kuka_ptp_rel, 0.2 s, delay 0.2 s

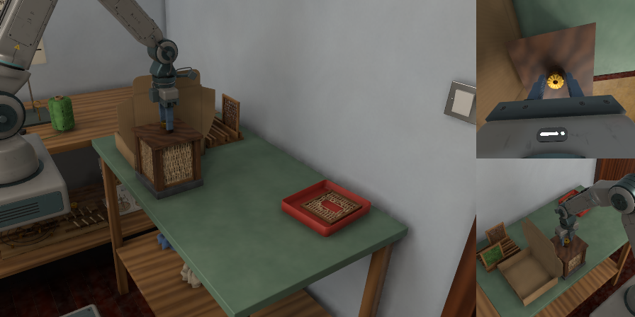R joints -11 26 -7 114 5 40 5, 512 46 211, 1 1 -100, -6 -100 -1, 42. Torso joints 599. Base. Camera 24 -1081 720, 50 74 -46, 84 -55 3

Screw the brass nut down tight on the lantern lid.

PTP_REL {A1 3.24, A2 -0.08, A3 3.85, A4 0.12, A5 -2.28, A6 0.05, A7 -21.45}
